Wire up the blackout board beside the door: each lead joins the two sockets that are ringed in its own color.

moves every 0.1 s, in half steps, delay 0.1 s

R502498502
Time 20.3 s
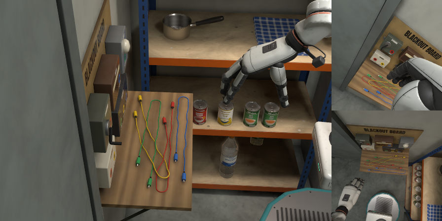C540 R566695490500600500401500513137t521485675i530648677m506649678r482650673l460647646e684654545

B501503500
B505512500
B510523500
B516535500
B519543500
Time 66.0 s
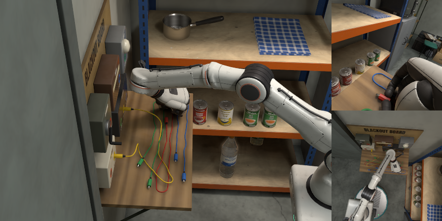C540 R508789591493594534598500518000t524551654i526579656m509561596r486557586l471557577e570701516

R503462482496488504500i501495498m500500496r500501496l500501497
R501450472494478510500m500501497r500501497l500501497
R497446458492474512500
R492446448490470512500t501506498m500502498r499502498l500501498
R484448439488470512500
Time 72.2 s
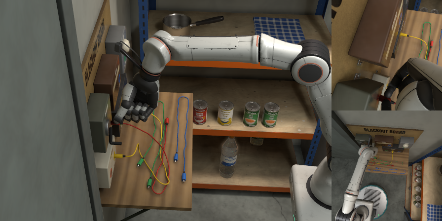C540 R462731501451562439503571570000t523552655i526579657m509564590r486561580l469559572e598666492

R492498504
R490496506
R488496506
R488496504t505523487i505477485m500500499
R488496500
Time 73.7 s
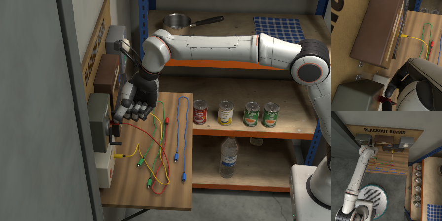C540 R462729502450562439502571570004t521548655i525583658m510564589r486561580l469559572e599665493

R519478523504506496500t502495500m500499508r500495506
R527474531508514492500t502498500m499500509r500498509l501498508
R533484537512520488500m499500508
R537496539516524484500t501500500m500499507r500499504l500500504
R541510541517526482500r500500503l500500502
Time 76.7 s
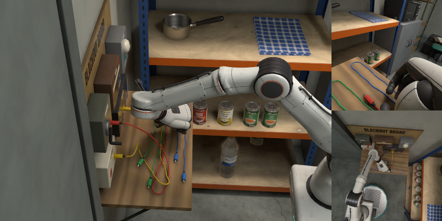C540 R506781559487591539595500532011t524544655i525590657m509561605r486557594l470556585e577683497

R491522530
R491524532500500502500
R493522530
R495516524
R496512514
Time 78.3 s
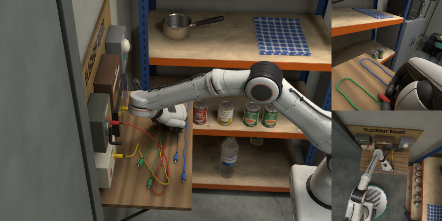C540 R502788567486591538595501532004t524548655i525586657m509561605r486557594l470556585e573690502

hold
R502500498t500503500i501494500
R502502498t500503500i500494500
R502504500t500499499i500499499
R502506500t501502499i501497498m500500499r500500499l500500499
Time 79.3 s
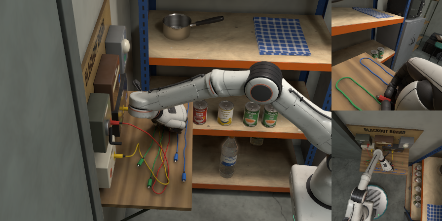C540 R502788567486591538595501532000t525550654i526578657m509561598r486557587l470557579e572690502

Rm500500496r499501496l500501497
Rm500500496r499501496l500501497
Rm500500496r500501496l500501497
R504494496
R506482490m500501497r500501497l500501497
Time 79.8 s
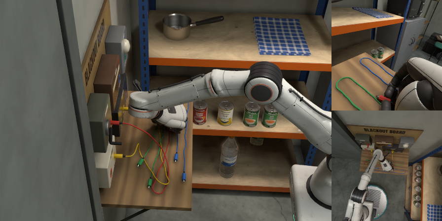C540 R503788566486592538595501532000t524551655i526578657m509561592r486558582l469558574e573690502

R511462476504490500500
R517448459508480498500t501507497i501493497m500502498r499502498
R526444439510476498500
R528446427508476498500
R529446417508476498500r500502499
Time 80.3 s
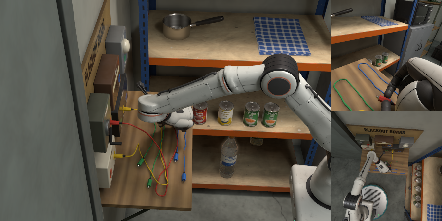C540 R507776554480589541588498548000t524551655i526578657m509564589r486560580l469559572e584675492

R527452415508478498500
R523456413510478498500
R519458411510478498500
R515462410510478498500
R511464406510476496500
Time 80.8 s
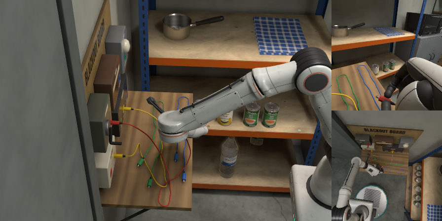C540 R512763530471585544574492566000t524551655i526578657m509564589r486561579l469559572e600664481

R507470408510474496500
R499476408510474498500
R491480410512474498500
R481486413514472496500
R468496419514472496500
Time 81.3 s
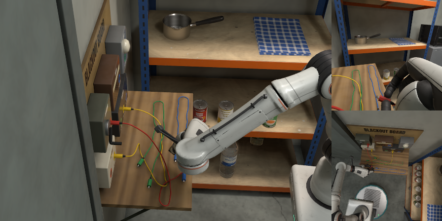C540 R511757504462581545555481581000t524551655i526578657m509564589r486561579l469559572e606662472

R458504427514472496500
R448512438516472494500
R436520446518472495500
R427528460518474495500
R421534472516476492500
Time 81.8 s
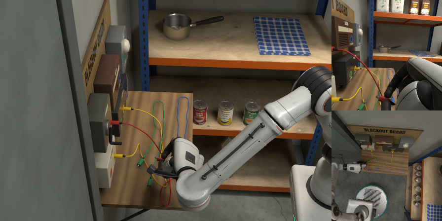C540 R495761487455575548532464588000t524551655i526578657m509564589r486561579l469559572e595669462

R416536485516476490500
R416538495518478489500
R424532504518482487500
R436526506516484486500
R456514507512486488500
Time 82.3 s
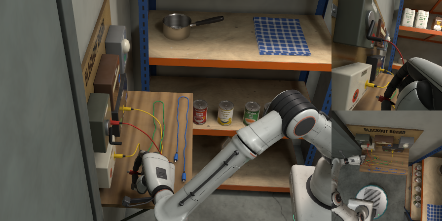C540 R473770485456573552511446584000t524551655i526578657m509564589r486561579l469559572e580683457

R474506507508490492500
R490500506504494496500
hold
R502498504
hold
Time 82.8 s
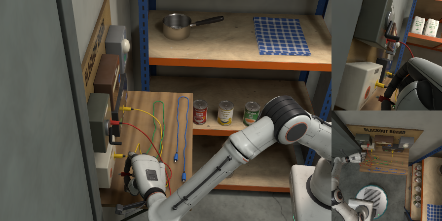C540 R470771486457573553504443582000t524551655i526578657m509564589r486561579l469559572e578685457

hold
hold
hold
R500498504
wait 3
R494496502
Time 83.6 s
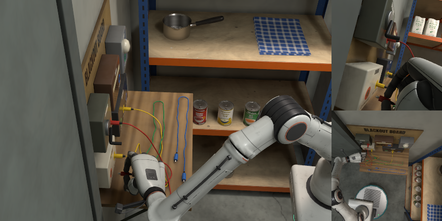C540 R469771486456573553504443582000t524551655i526578657m509564589r486561579l469559572e578685457

R486494504
R482496503
R484498504
R488498502500498502500
R492496502
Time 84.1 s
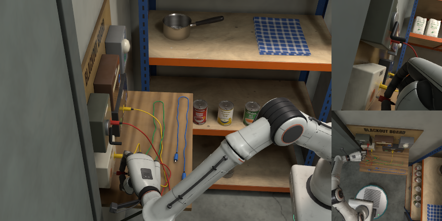C540 R465771487456573553504443582000t524551655i526578657m509564589r486561579l469559572e576688458

R494498502
R496498502
hold
hold
hold
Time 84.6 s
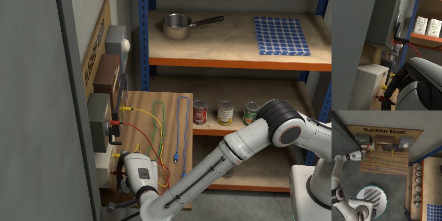C540 R463771487456572553504443582000t524551655i526578657m509564589r486561579l469559572e576688458

R500498502t502512494i502488493m500500502r499500502l501500501
Rt503520490i504481488l501499502
R500498500t504524487i505477485m500500501r500500501l501500501
R498498500m500500499r500500499
Rt504524487l500501499
R496496500
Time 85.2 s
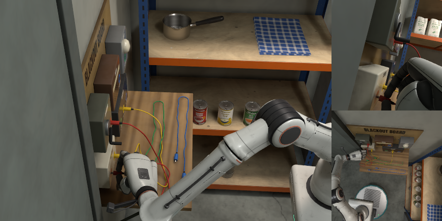C540 R463771487456572553504443582000t524551655i526578658m509563590r486561580l469559573e575689457

R492494500r500501499l500500499
R490492500
R490492498
R488496498
R488498498
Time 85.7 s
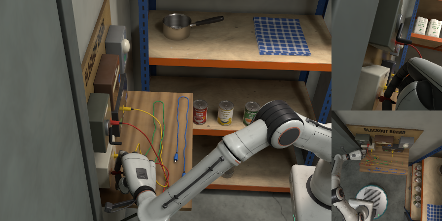C540 R461770486456572553504443582000t522552655i526579658m509563590r486561580l469559572e574690457

R490502502
R492500504
R490498506
R488498506
R488498504
R488498502
hold
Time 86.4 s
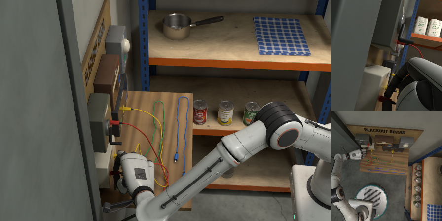C540 R461770486456572553505443582000t522552655i526579658m509563590r486561580l469559572e574691457

hold
R494498502t503512494i503487493
R500498502t501500500i500499500
R502498502t500499500i500501500
R502498500t500498500i499502500
R502496500t500498500i500503500
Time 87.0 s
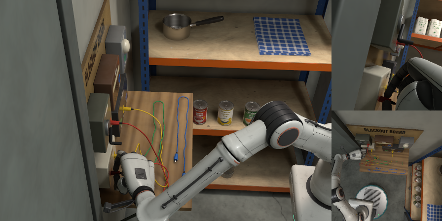C540 R461770486455572553504443582000t522551655i526580658m509563590r486561580l469559572e574690457

R504494500t500497500i500503500
R508488496t501492500i499509499m500499506r500497504l501498504
R514480488498500498500t502494500m500499508r500498504
R527468481496498492500t502497500m499500509r500497509l501497508
R541462475494498484500m499500508r500499506l500499505
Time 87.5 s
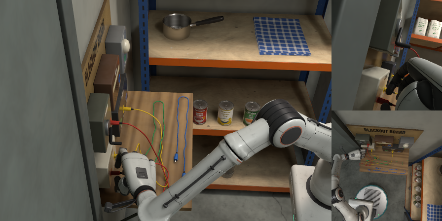C540 R464766483457574552502443582012t524544655i525590657m509562598r486559585l469557577e578686457

R559464480491498476500m500499507l500500504
R570472486487496470500i500499499m500500503r500500503l501500502
R574480494487494468500m500500503r500500503l501500502
R574484498485494468500r500500503l501500502
R572488502483494469500r500500503l500500502
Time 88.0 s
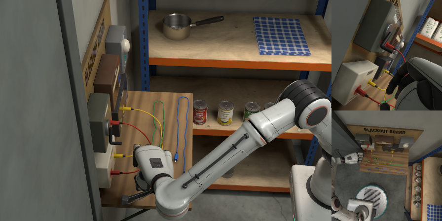C540 R483761479477588541484454588011t524544655i525590656m509562605r486558592l470556583e592672461

R570490506483492469500r500499502
R566492510483488469500l501499501
R562494512483486471500
R558496516481486473500
R553498518481484475500
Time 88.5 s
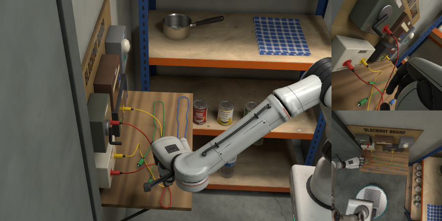C540 R501760480498597525463476590011t524544655i525590656m509562605r486557594l470555584e607662470

R549500520481482475500
R545502521479482477500
R539504523479480479500
R537504523479478481500
R533504523478478485500
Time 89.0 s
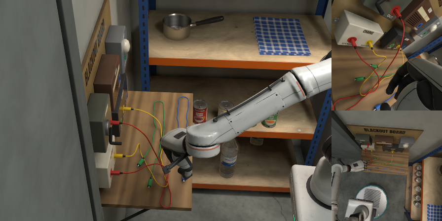C540 R514762485515599508444502583011t524544655i525590656m509562605r486557594l470555584e619657477

R529506525478478487500
R525508527478476489500
R523508527478476491500
R521508527480476493500
R517510527480476495500
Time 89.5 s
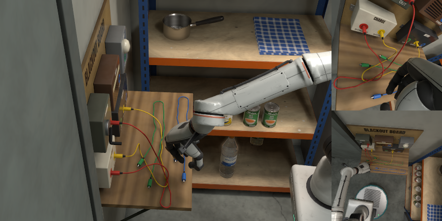C540 R521764491525596493428524565011t524544655i525590656m509562605r486557594l470555584e627655482

R513510526480478497500
R511510526482480499500
R509510524482480501500
R507510524482480503500
R505510524484482506500
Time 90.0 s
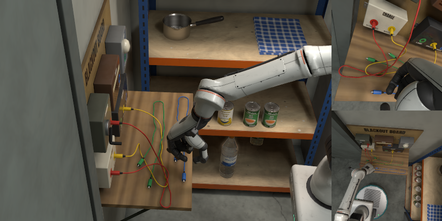C540 R523767497529594482416534543011t524544655i525590656m509562605r486557594l470555584e628655485

R505510524484484506500
R503512522486484508500
R501512522486484510500
R499512522486486510500
R499512522486488512500
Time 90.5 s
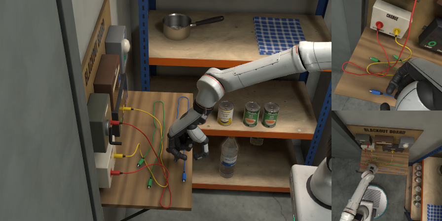C540 R523771503526593473409533524011t524544655i525590656m509562605r486557594l470555584e626655488

R497512522486488514500
R497514522488488516500
R495514520489490518500
R495514518491492518500
R496516516491492520500
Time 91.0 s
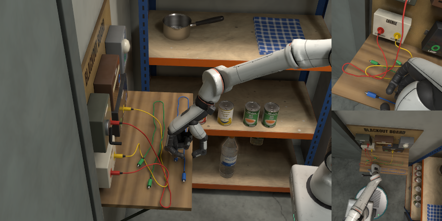C540 R521775508516592465403521511011t524544655i525590656m509562605r486557594l470555584e622656492

R494516514493494522500
R494516510499498522500
R496514506501500520500
R498510498503500518500
R500506496506500514500
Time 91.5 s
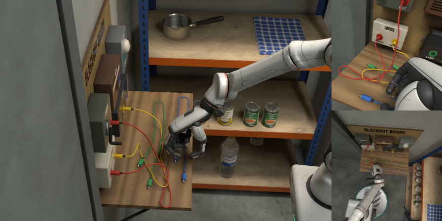C540 R518779510499594465400501507011t524544655i525590656m509562605r486557594l470555584e622657494

R502502496
hold
R502500500
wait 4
R500500498
hold
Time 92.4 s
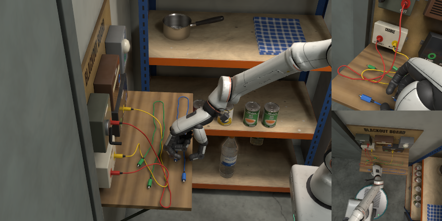C540 R518779509497594466400500507011t524544655i525590656m509562605r486557594l470555584e623657494

hold
R502498500
hold
R502502494
R501510482
R499518472
R499524466
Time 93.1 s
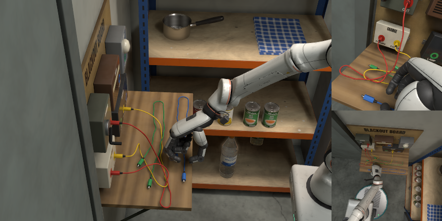C540 R517782506497594466400500507011t524544655i525590656m509562605r486557594l470555584e622657493

R501526466
R501522472
R499514480
R500508488
R500504494
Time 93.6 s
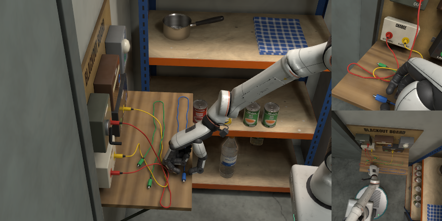C540 R517787499497594466400500507011t524544655i525590656m509562605r486557594l470555584e620657493

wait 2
R502498500
hold
R502498500500502500500t500505500i500495500
hold
Ri500495500
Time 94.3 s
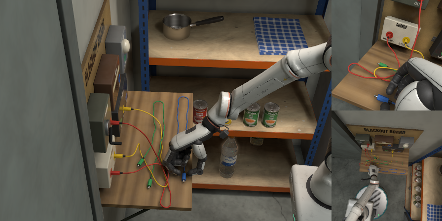C540 R517787499497594466400500508005t524548655i525586657m509562605r486557594l470555584e620657493

R502500500t500502500i500495500
R502502500t500502500i500495500
R500504500t500503500i500495500
R500506500t500504500i501495500
R502506500t500504500i500499500
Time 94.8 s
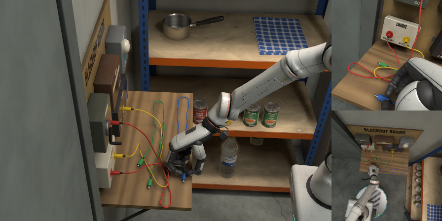C540 R517788499497594466400500508000t524551655i526580657m509562605r486557594l470555584e619657493

Rt500499499i500499499
Rt500501498i500497498m500500499r500500499l500500499
R502504500t501503498i501494498m500499495r500500496l500501497
Rt501505498i501494498l501501496
Rm500500495r500500496l501501496
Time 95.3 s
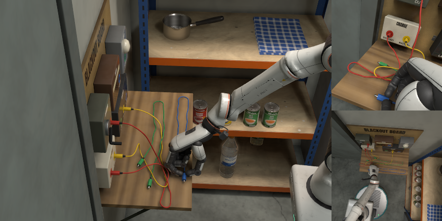C540 R517789499497594466400499508000t525551654i526579656m509561601r486557590l470556581e619657493

Rm500500495r500500496l501501496
Rr500500496
R504496500m500500496r500501496l500501497
R504488504m500500496r500501496l500501497
R502474510498506500500i501496498m500500496r499501496l500501497
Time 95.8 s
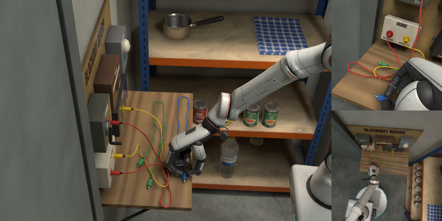C540 R517787500497594466400500509000t525551654i526579657m509561594r486558584l470558575e620657493

R499462518494516498500t500502499i500498499m500501496r499501497l500501497
R495454526492522496500m500502498r499502499l500501499
R491456530494524496500t500503499i500497498m500502500
R487458534494524496500m500501500r500502500
R487460536494522494500t501504499i501496498m500501499r500502498
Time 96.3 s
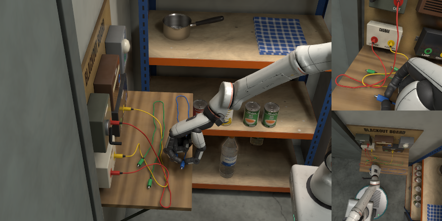C540 R515777506492592461404504527000t524551654i526579657m509563591r486559582l469559574e626655490

R483458539494522494500t501505498i501495498l500500499
R481460541496524494500m500500498
R479460541498524496500i501495497m500500499l500500499
R477460541498522496500t500506497i501494497r500501499
R475458543498522496500
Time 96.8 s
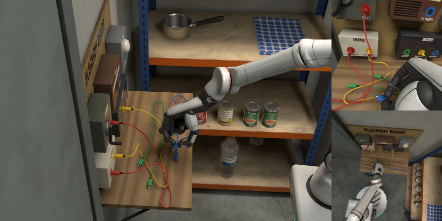C540 R509765517488590459412510547000t525551654i526579657m509564589r486561580l469559573e627655490

R475458543498522496500
R475460543500524496500
R473458543500524498500
R471458541502524498500
R471458543502524498500
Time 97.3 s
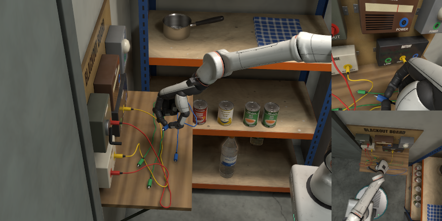C540 R501754529482590461426514566000t524551654i526579657m509564589r486562580l469559573e625656491

R471458539502524498500
R471458539504526500500
R471460537504526500500
R471460535504526500500
R471460533504528502500
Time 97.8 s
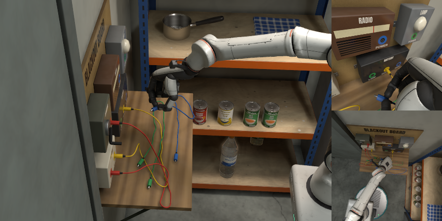C540 R492743541474591468444513582000t524551654i526579657m509564589r486562580l469559573e621657493

R473462531506528502500
R471464529506528502500
R471466527506528502500
R471470523506528504500
R473472519508528506500
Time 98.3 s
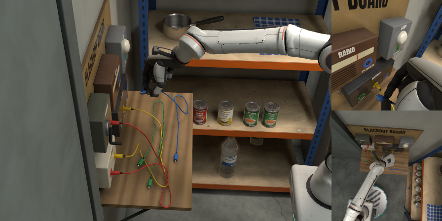C540 R484734550465591480468508594000t524551654i526579657m509564589r486562580l469559573e616658493

R475476517508530506500
R476478513506532506500
R478482511506530506500
R480486507506528506500
R484490504506526506500
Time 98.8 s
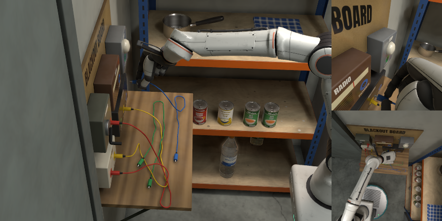C540 R476728554456590496495502600000t524551654i526579657m509564589r486562580l469559573e609661493

R488496500506520506500
R494500500504514504500
R498500500t500505498
Rt500503499i500496498
Ri500497498m500499502r500499502l501499502
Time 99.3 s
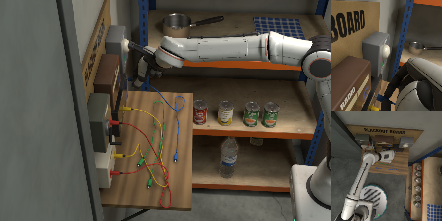C540 R474728555453588504507499600000t524551655i526579657m509564589r486561580l469559573e605662492

Rm500499504r500498503
R498498500l501499503
R490498502500502500500m500500503r500499502
R484500502
R484500500
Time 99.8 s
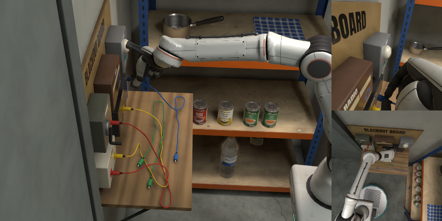C540 R472728555454588504507500600000t524551655i526580657m509563594r486559583l469558576e603663493

R488498500
R490498502
R492496502500500500500
R494498500
R498498500
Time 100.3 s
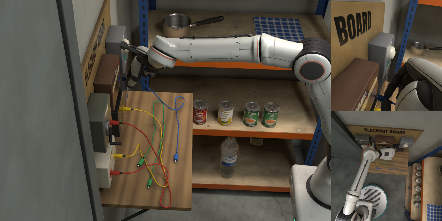C540 R468728555454589504508500600000t524551655i526580657m509563594r486559584l469558576e600665493

R500498500
hold
hold
Ri501496498m500500501r500500501l501500501
Rt501507497i501493497
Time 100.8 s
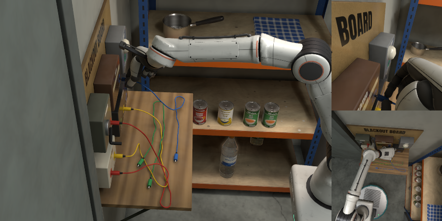C540 R468728555454589504508500600000t524551655i526580657m509563594r486559584l469558576e600665494

Rt502511495i502489494m500500499r499500499l500500499
Rm500501497r499501497l500501497
R500496500m500501496r500501496
Rm500501497r500501497l500501498
R498496500t502512495i502488494m500500498r500501498
